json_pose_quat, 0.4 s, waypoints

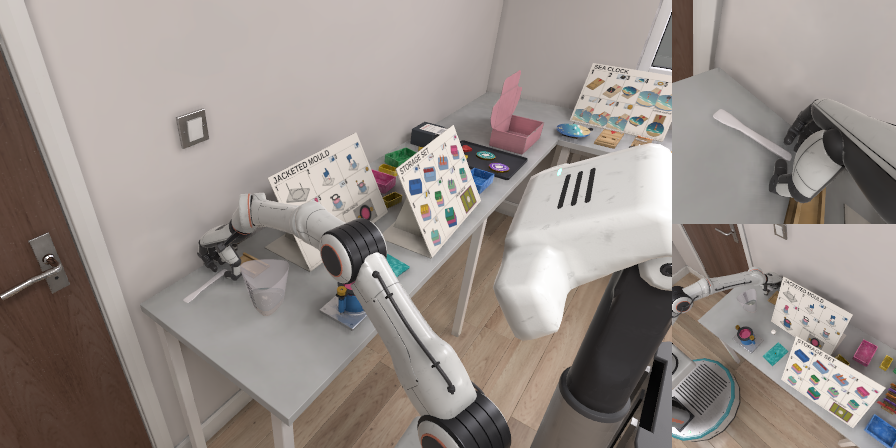R 860 -155 -2, 0 0 -100, 100 8 0, 17, tips 24 39 154, 24 93 156, 9 62 106, -14 57 94, -30 56 85. Base. Camera -30 474 879, 50 -66 -56, -80 -61 1
{"arm": {"position": [0.860, -0.155, -0.002], "rotation": [0.001, -0.679, -0.734, 0.000], "gripper": 0.017, "thumb": [0.024, 0.039, 0.154], "index": [0.024, 0.093, 0.156], "middle": [0.009, 0.062, 0.106], "ring": [-0.014, 0.057, 0.094], "little": [-0.030, 0.056, 0.085]}, "base": [0.000, 0.000, 0.000]}

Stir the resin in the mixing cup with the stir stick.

{"arm": {"rotation": [0.002, -0.676, -0.737, 0.000], "gripper": 0.009, "thumb": [0.024, 0.043, 0.154], "index": [0.025, 0.087, 0.156], "ring": [-0.014, 0.058, 0.094]}}
